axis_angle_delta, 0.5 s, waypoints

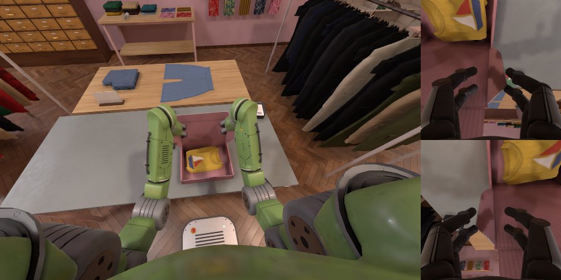R 539 -170 255, 41 -2 -91, 4 100 -1, 49, tips 19 -33 147, 18 32 146, -18 33 146, -18 -33 146. L 541 114 257, 42 2 -91, -4 100 0, 50, tips 18 33 146, 18 -32 147, -18 -33 147, -18 33 147. Base. Camera 104 -9 826, 55 -7 -83, -12 -99 0

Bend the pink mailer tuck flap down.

right position: -4.0 -2.4 7.3; rotation: -0.19 -0.43 0.88 16.8; gripper: 5.0; index: 0.0 0.0 0.0; middle: 0.0 0.1 0.0; ring: 0.0 0.0 0.0
left position: -4.1 3.0 5.7; rotation: -0.16 -0.74 -0.65 9.7; gripper: 5.0; thumb: 0.0 0.1 0.0; index: 0.0 0.0 0.0; middle: 0.0 -0.1 0.0; ring: 0.0 0.0 0.0
base: 0.0 0.0 0.0
